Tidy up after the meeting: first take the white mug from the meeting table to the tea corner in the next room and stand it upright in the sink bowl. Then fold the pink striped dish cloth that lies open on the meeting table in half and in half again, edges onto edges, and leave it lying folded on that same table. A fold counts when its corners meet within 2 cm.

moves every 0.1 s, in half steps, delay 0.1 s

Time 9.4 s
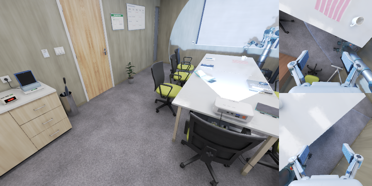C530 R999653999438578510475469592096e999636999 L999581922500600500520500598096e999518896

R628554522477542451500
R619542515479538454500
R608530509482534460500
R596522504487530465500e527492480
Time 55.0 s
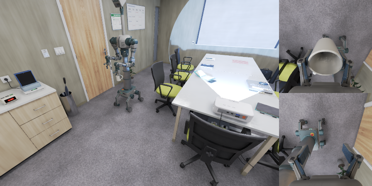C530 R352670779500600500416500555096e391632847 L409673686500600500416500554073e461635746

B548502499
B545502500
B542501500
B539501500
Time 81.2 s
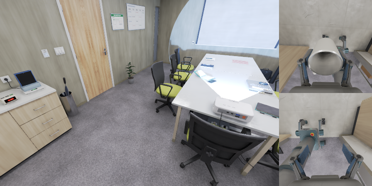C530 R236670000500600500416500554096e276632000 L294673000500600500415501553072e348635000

B575499500
B574500500
B573500501
B572500501
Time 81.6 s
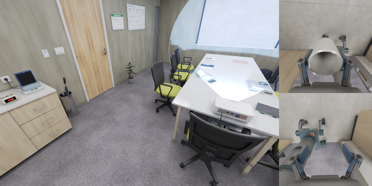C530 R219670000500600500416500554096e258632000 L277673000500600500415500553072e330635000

B570500501
B569500500
B566500500
B564500500
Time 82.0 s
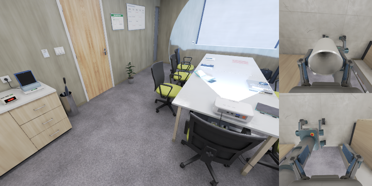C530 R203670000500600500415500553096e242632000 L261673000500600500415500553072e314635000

B562500501
B560500501
B557500501
B554500500
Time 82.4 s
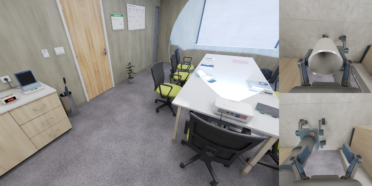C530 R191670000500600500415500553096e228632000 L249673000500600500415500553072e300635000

B550500500
B547500500
B544500500
B541500500
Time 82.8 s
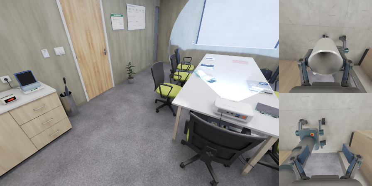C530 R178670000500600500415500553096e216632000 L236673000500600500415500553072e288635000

B537500501
B533500501
B529500500
B525500500
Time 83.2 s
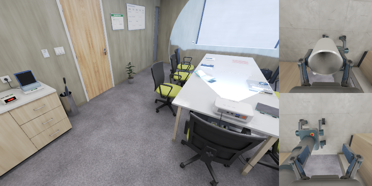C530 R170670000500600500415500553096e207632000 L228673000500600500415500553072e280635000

B521500500
B518500500
B514500500
B509500500
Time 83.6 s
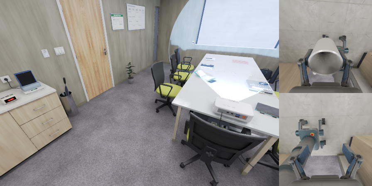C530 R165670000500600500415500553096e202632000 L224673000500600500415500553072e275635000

B505500500
hold
hold
hold
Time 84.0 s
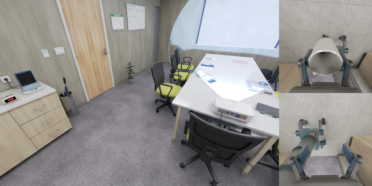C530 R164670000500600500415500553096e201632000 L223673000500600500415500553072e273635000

hold
hold
E495501
E477507
E447515
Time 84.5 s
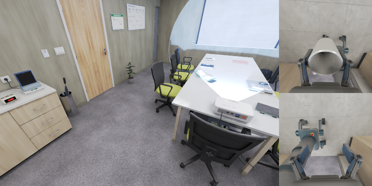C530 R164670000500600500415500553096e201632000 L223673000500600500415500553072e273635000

E414525
E384534
E361541
E348544
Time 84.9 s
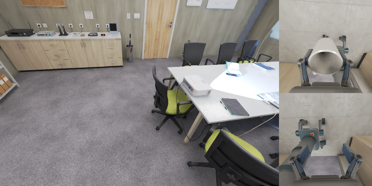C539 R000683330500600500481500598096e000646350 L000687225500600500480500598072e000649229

E346545
E355542
E375537
E403529
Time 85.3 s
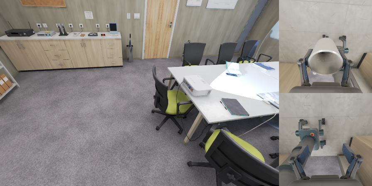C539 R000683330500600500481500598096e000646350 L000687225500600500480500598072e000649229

E438519
hold
hold
hold
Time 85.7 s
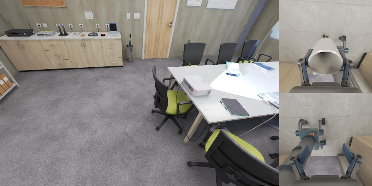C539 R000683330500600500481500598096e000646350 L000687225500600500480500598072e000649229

hold
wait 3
B502500502
B507500507
B513500514
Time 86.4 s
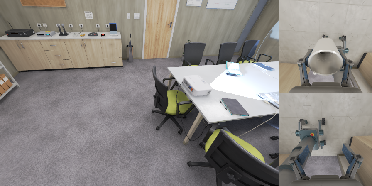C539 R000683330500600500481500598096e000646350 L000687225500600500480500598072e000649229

B518500522
B524501529
B530501535
B536501541
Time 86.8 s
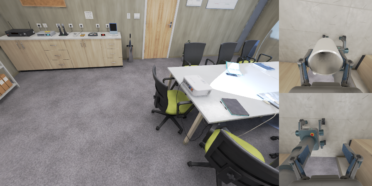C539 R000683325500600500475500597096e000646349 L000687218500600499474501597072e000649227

B541502547
B546502553
B550502558
B555503563
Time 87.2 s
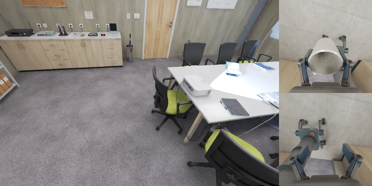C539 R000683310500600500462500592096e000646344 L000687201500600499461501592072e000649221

B559504568
B562504572
B565505576
B567505578
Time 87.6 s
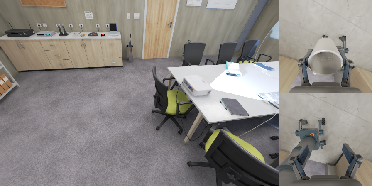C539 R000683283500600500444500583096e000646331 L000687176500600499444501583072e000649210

B570505581
B572505583
B573506585
B574506586
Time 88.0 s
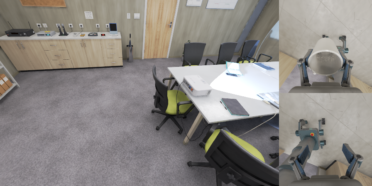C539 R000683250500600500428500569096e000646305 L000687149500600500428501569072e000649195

B573506585
B573505585
B572505584
B571505583
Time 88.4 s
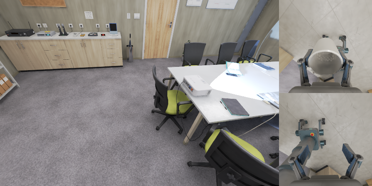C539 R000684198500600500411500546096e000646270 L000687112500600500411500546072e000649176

B570506581
B568505578
B565504576
B561504572
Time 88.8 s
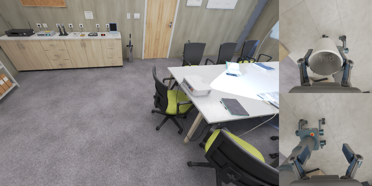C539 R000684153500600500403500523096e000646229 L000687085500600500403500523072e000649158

B558504567
B555503563
B550503558
B545502553
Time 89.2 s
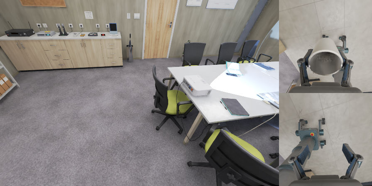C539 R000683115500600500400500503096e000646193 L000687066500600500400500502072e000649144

B540502547
B535501541
B530501534
B524500528
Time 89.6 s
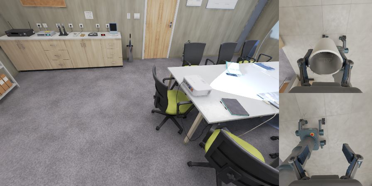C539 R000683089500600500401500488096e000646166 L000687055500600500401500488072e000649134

B518500521
B512500514
B506501507
B503500502
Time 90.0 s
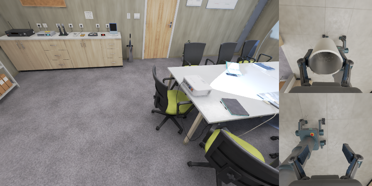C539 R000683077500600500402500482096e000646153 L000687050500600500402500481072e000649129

B506500500
B512500500
B519500500
B526500500
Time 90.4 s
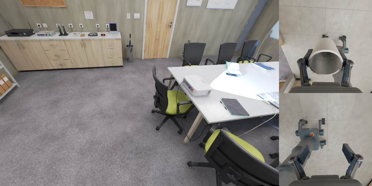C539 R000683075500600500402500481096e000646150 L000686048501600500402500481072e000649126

B533500500
B538500500
B543500500
B549500500
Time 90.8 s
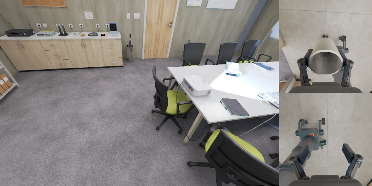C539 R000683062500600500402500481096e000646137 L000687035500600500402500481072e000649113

B554500500
B558500500
B562500500
B565500500
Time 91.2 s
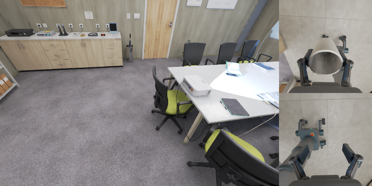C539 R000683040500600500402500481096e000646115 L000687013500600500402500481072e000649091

B568500501
B570500501
B572500500
B573500500
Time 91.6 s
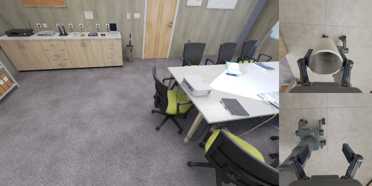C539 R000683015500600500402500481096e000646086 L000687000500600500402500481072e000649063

B574500500
B574500500
B574500500
B572500501
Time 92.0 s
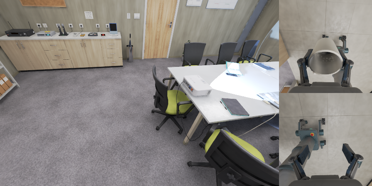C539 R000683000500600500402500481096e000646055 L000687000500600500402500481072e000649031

B571500501
B569500500
B566500500
B562500500
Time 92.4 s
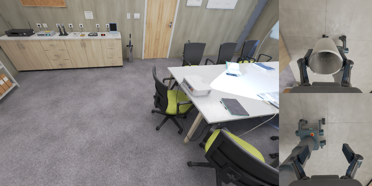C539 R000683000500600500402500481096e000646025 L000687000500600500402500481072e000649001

B558500500
B554500500
B549500500
B544500500
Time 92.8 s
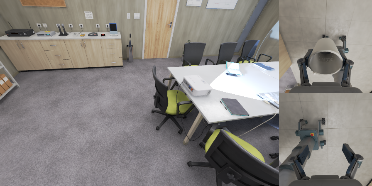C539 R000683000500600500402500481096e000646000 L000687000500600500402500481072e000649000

B538500500
B533500501
B526500501
B520500500
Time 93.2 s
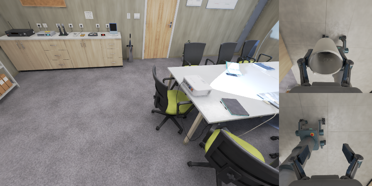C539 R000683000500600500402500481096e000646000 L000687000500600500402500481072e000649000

B514500500
B508500500
hold
hold
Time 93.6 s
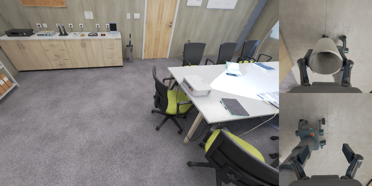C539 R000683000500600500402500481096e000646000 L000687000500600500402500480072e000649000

hold
hold
hold
L503490495500496500500
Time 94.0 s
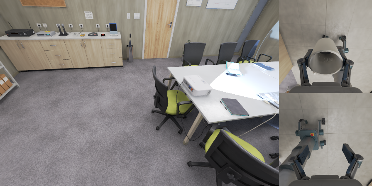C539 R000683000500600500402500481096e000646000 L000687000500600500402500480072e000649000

L505480487500490500500
L507468475500482500500
L512456462500476500500
L516446450500470500500
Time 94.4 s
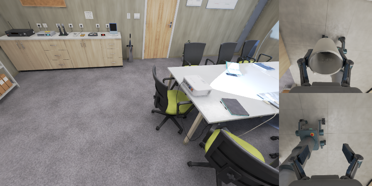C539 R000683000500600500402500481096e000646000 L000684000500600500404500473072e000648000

L517440444500466500500
L518436442498464500500
L520434441498462498500e486464426
L520434441498462498500e461454421
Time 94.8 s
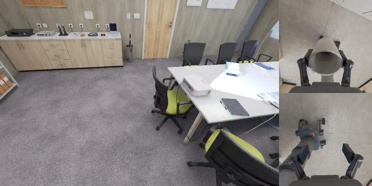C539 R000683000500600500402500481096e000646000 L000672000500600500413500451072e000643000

L518436442500462500500e454446422
L516436442500464500500e468442424
L518436442498464498500e487442430
L518442449498468498500
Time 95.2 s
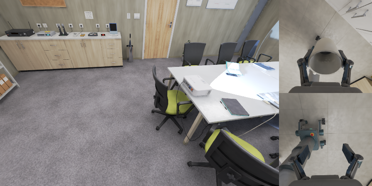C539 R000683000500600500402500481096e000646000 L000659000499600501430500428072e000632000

L514450458498472500500
L512464472498480500500
L507474483498488500500
L504486493500494500500
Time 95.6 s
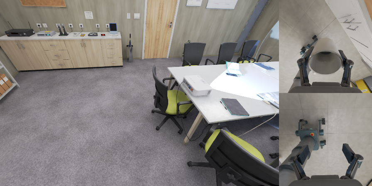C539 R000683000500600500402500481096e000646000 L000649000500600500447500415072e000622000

hold
hold
hold
B502500500
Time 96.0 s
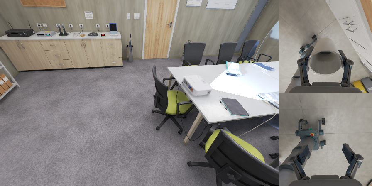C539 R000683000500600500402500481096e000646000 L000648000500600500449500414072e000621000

B509500500
B518501499
B528501499
B537501499
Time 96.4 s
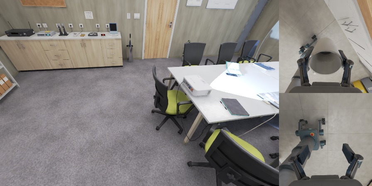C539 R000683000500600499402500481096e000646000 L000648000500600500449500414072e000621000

B545501498
B552501498
B559501498
B563502498
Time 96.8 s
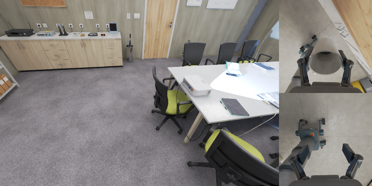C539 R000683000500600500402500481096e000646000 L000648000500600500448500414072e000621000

B567502497
B569502497
B570501497
B570501497
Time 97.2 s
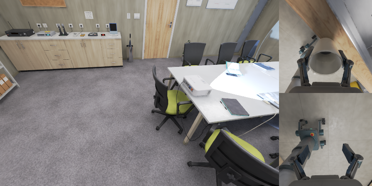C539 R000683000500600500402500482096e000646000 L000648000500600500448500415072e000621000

B568501497
B564502498
B560502498
B555502498
